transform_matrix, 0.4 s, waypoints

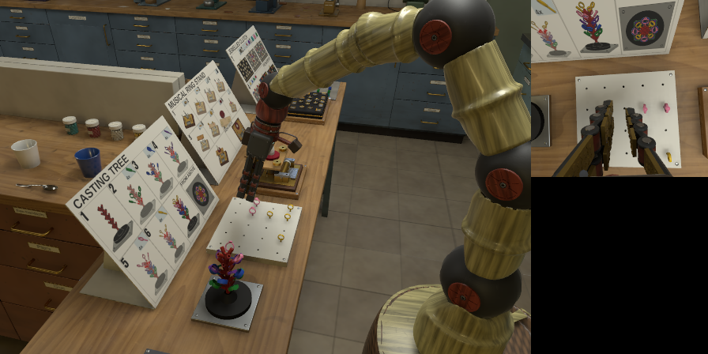R 529 -261 973, 24 10 -97, -1 -99 -10, 18. Base. Camera 281 589 1594, 19 -81 -55, -97 -23 0
matrix: 0.971 -0.008 0.240 0.529 -0.032 -0.995 0.096 -0.261 0.238 -0.101 -0.966 0.973; gripper: 0.018
base: 0.000 0.000 0.000

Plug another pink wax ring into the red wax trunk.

matrix: 0.971 -0.007 0.241 0.534 -0.008 -1.000 0.004 -0.305 0.241 -0.006 -0.971 0.916
